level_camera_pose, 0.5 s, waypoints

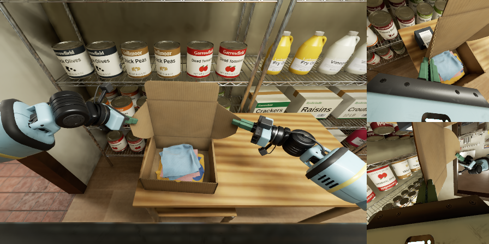R 202 377 395, -86 -1 50, -50 0 -86, 3. L -191 368 390, 43 71 56, 80 0 -60, 2. Base. Head 0 44. Camera 1440, 0 69 72, 100 0 0
R551594349414499550450500414003 L452592348543571556580500440002 B500500500 E500500

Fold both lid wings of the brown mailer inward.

R547594348431500572428499431000 L455592346534571562588500452000
